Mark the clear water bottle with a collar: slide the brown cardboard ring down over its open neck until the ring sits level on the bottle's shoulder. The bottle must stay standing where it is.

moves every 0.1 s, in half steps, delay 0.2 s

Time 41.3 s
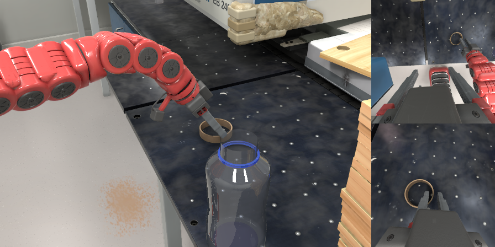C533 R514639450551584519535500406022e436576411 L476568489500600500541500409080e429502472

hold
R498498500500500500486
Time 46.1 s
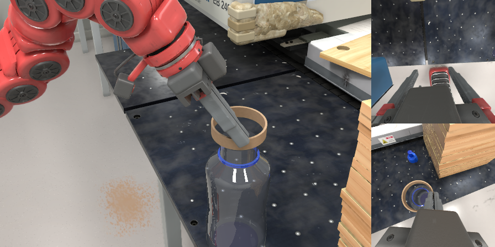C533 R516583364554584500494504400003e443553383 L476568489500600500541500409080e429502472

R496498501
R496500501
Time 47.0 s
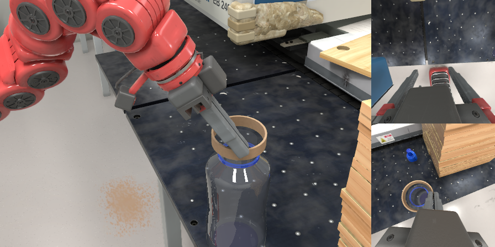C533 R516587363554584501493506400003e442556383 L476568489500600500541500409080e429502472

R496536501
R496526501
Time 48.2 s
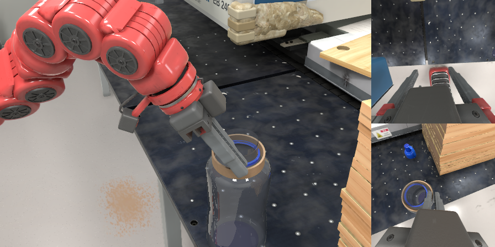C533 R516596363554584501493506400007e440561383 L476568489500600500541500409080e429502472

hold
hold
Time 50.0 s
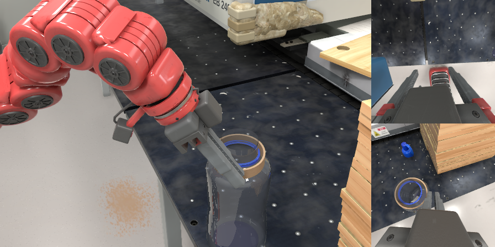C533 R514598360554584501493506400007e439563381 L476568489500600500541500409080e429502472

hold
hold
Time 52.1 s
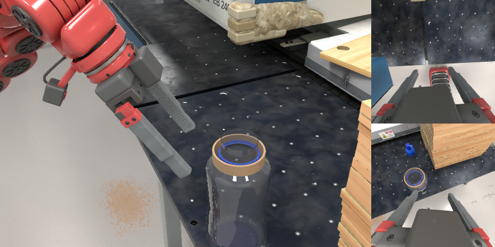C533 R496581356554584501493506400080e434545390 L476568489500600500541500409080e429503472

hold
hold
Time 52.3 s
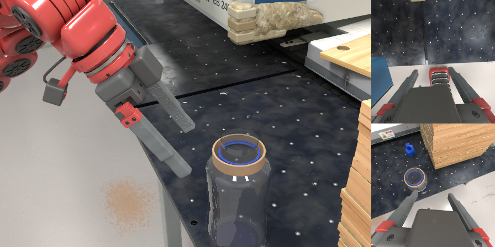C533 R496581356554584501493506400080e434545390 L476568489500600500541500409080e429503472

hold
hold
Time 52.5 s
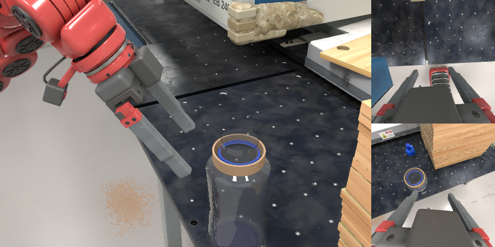C533 R496581356554584501493506400080e434545390 L476568489500600500541500409080e429503472

done
